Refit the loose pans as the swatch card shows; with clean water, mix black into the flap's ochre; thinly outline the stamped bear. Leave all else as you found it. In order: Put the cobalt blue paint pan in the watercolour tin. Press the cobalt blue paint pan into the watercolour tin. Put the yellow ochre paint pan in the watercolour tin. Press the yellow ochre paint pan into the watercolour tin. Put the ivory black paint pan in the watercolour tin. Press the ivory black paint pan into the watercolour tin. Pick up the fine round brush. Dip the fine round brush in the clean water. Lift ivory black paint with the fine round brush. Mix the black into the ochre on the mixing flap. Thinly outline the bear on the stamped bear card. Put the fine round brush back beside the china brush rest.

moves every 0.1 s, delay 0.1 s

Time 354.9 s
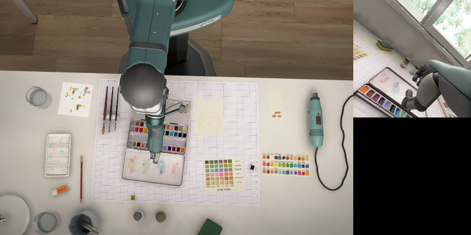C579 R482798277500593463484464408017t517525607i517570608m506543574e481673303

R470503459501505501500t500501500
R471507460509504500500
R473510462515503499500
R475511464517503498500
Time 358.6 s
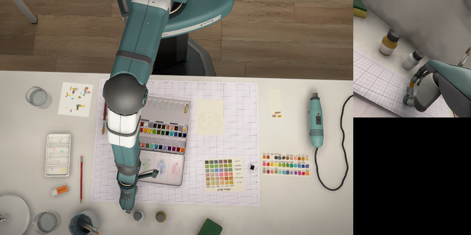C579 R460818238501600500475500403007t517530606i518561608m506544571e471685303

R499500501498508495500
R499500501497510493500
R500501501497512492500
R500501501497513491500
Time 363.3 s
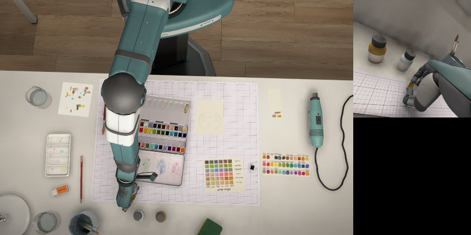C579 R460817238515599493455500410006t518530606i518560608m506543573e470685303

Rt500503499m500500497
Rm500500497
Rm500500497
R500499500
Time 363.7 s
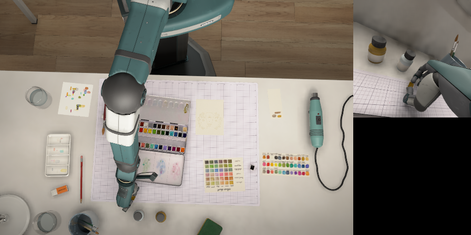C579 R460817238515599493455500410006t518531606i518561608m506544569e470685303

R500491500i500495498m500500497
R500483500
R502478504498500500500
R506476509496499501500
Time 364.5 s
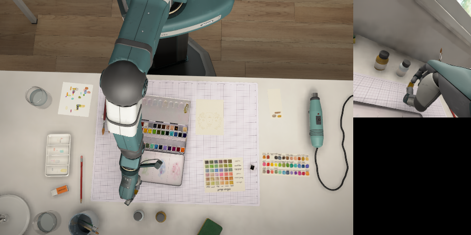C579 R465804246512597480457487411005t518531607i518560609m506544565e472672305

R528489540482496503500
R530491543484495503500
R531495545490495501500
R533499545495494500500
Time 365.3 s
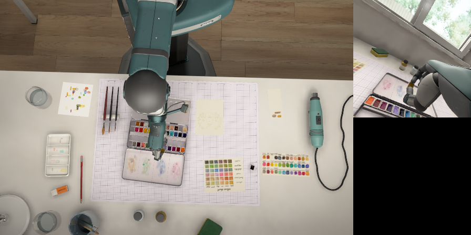C579 R489799281514591460471465411005t518531607i518560609m506544565e484678302

R525513531518493499500
R524513529518493499500
R520513525515494500500
R515513518511495500500
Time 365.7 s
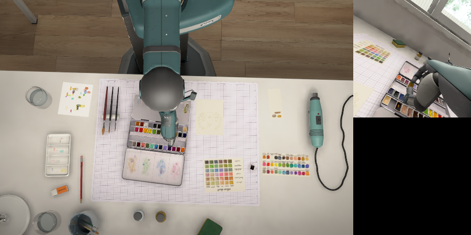C579 R500805296518597486480489403005t518531607i518560609m506544565e493674303

R508515510507497500500
R503516504
R501511501
hold
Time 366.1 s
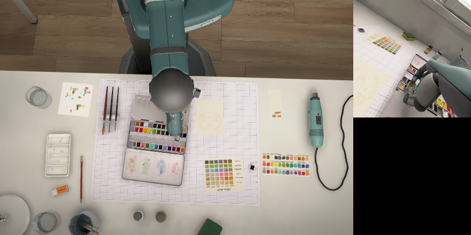C579 R503812302518598497485500401006t518531607i518560609m506544565e497677302

hold
hold
R501502500
R501504500
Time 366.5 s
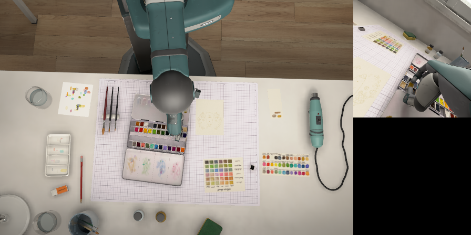C579 R504813302518598497485500401006t518531607i518560609m506544565e497678302

R500504499
R500504500
hold
hold
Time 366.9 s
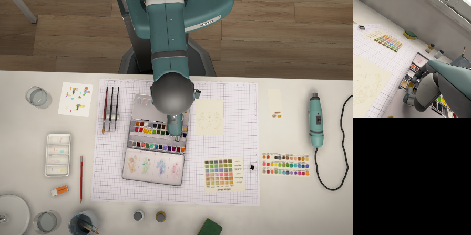C579 R504814302518598497485500401006t518531607i518560609m506544565e498680302

hold
Rt500501499i501497499
Rt500501500i500499500
Rt500498500i500502500
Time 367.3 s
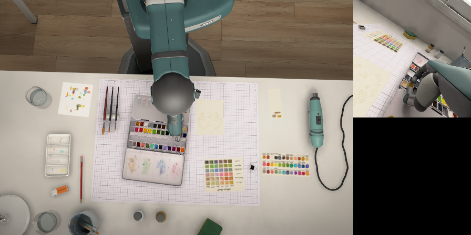C579 R504814302518598497485500401006t518531607i518560609m506544565e498680302

Rt499495500i499505500
Rt500495500
hold
hold
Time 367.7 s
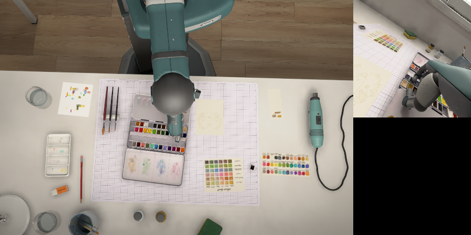C579 R504814302518598497485500401012t518527607i517565609m506544565e498681302

hold
R500499500
hold
R500499500t500502500i500501500m500500503
Ri500501499m500500506
Ri500500499m500500506
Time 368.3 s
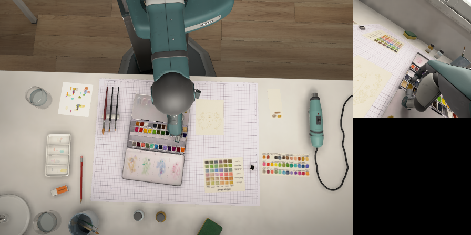C579 R504814302518598497485500401013t518526607i517566609m506543566e498680302

Rm500500505
Rm500500504
hold
hold
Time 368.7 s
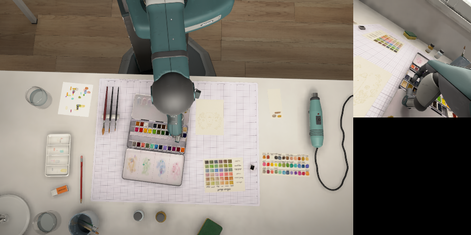C579 R504814302518598497485500401012t518528607i517566608m506543573e498680302

R500498500501499501500t500505500i501495500
R500497500502497502500
R499498501504495504500i501495500
R499499502506493505500i500495500
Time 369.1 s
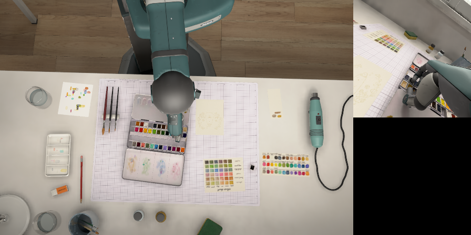C579 R504814302517599498486501401008t518530607i518564608m506543574e498679302

R500499503507492506500i500495500
R500499502507492505500t499502500i500495500
R500500502506494504500t500503499i501494499
R500499501504496503500t500504499i501494499
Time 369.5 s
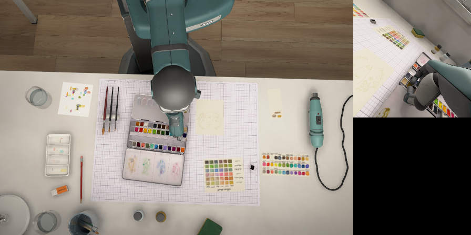C579 R503813304508599510498510401001t518534607i518557608m506543574e498673303

hold
R500500500501499501500t500503500
R500502500t500503500i500499500
R500504499500500500500
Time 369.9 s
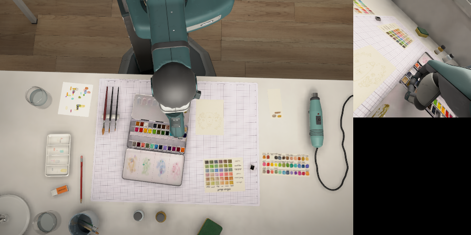C579 R503813304505599514502514401000t518537606i519552608m506543574e498672304

R500505499t500504500
R500504500t500500499
R500503501t500502498i500497498m500500499
R500503500i500497499m500500497
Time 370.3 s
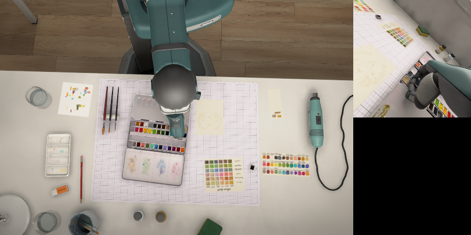C579 R503815304505599514502514401000t518540607i519552608m506543574e499673303

R499503500t500502499
Rm500500497
Rm500500497
hold
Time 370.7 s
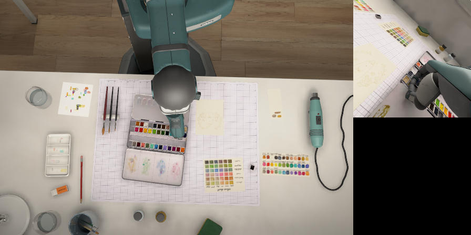C579 R503815304505599514501514401000t518539606i519550607m506543571e498674303

hold
R499493501i500499500
R500483501t500501499i500500499
R506475498496501498500t500498500i500504500m500500501
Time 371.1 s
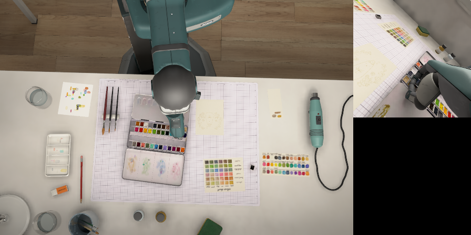C579 R503814304505599514502514401000t517539606i519550608m506543569e498673303

R513474494492501496500t500491501i499512501m500500502
R519480491488501494500t500489500i498517501m500500502
R522487490485500493500t500488501i498514500m500500502
R524491490484500491500m500500504
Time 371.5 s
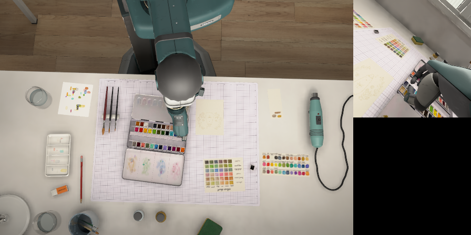C579 R508804301510599503501503400005t517532606i518562608m506543570e502666306

R524492489484501490500t500497500
R525492488485501489500i499500500
R525493488486500488500i500499500
R528494487487500487500
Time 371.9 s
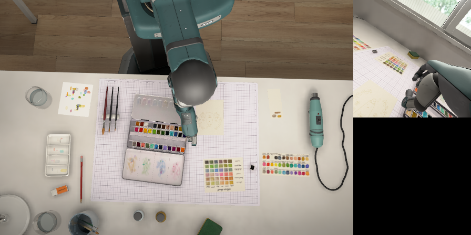C579 R517800296522596483499483401016t517525607i517569608m506543574e510673305

R531495484488500486500
R535498481492500484500
R539502479497500484500
R542507477503500485500
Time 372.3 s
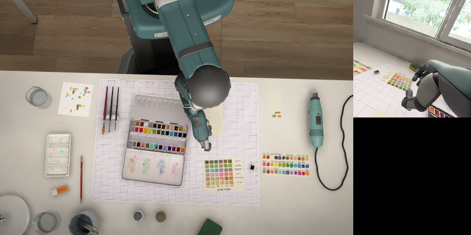C579 R532797288542584466493466406015t517525606i517568608m506543574e518681306

R543510475508500487500
R541513476513501490500
R539514477516502493500
R536516478516502495500
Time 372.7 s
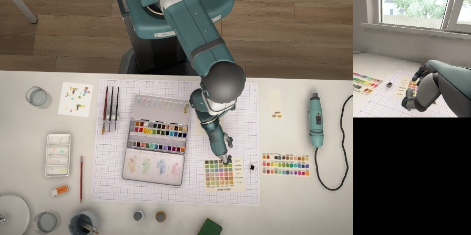C579 R551802278558577474486478403015t517525606i517568608m506543574e527682309

R532517480514503496500
R520518487509502498500
R508517494504501499500
R501511499
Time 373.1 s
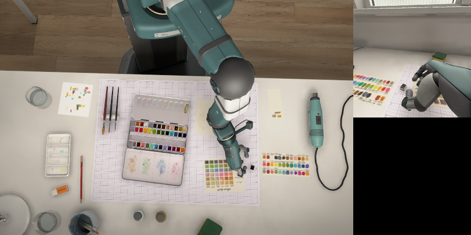C579 R565809270562577487482498402015t517525606i517568608m506543574e532683311

hold
hold
hold
R504502497
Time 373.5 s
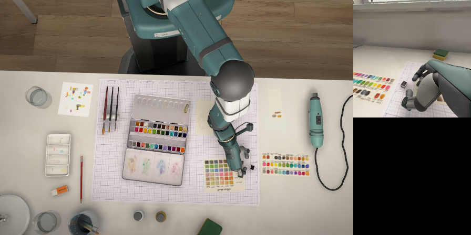C579 R566812270562577488481500402015t517525606i517568608m506543574e532686311

R510504493501499500500
R514507491
R513508490500498500500
R508510494
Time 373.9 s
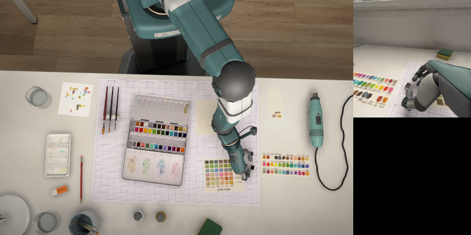C579 R569814268563577489482500402015t517525606i517568608m506543574e533688312

R503510497
R500506499
hold
hold
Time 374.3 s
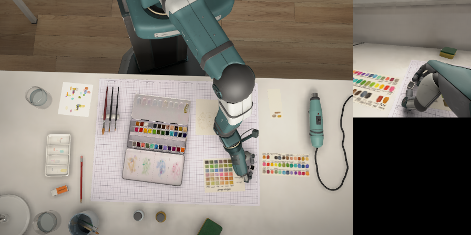C579 R572818266563577490484500401015t517525606i517568608m506543574e534692312

Rt500505500i500495500
R500500500
Ri501495500
Rt500502500i501495500
Ri501495500
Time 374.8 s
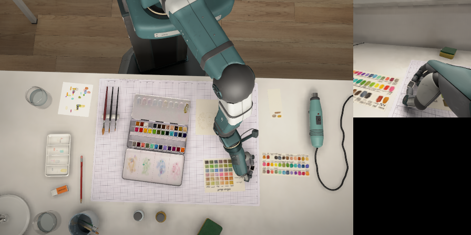C579 R572818266563577490484500401008t517530606i518563608m506543574e534692312

Rt500498500i500499500
Rt500499499i500500499m500500498
Rt500501499i500498499
Rt500502499m500500497
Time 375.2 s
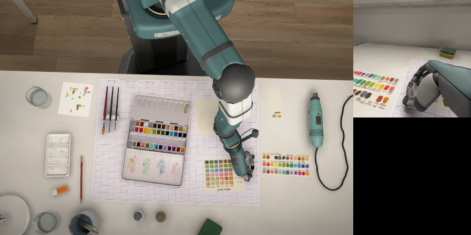C579 R572818266563577490484500401009t517529606i518561608m506543573e534692312

hold
hold
R500500500500498502500t500501500m500500499
R500499500501496505500
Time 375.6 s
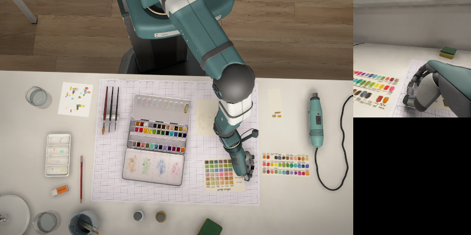C579 R572818266562578490484500401007t517530606i518561608m506543571e534692312

R500499499501494509500
R500499499501492511500
R501499499501490513500
R501499500501489513500
